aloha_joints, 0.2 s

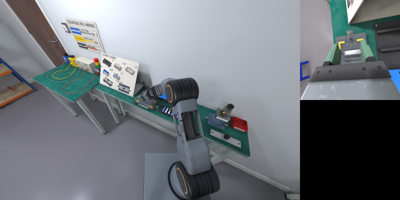R joints -14 43 94 79 35 65, 605 241 64, 34 66 -67, 89 -46 0, 54. Torso joints 441. Base. Camera 19 167 667, 67 1 -74, 1 -100 0
[-0.238, 0.745, 1.641, 1.379, 0.609, 1.142, 0.58, 0.441, 0.000, 0.000, 0.000]

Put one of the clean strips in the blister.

[-0.253, 0.794, 1.603, 1.410, 0.595, 1.121, 0.56, 0.441, 0.000, 0.000, 0.000]
